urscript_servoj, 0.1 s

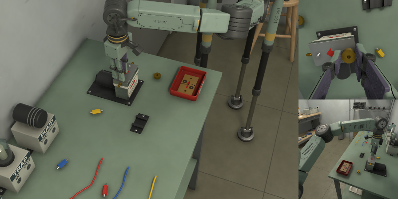R joints 19 116 91 71 65 97 -152, 538 -496 128, 0 0 -100, 86 -51 0, 24. Torso joints 588. Base. Camera 1483 -398 1057, -66 0 -75, 1 100 -2
servoj([0.3358, 2.0261, 1.5890, 1.2476, 1.1286, 1.6966, -2.6476])
rq_move(203)
set_torso([0.588])
set_base([0.000, 0.000, 0.0000])

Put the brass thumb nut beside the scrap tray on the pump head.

servoj([0.3335, 2.0216, 1.5918, 1.2554, 1.1315, 1.6896, -2.6504])
rq_move(209)
set_base([0.000, 0.000, -0.0001])
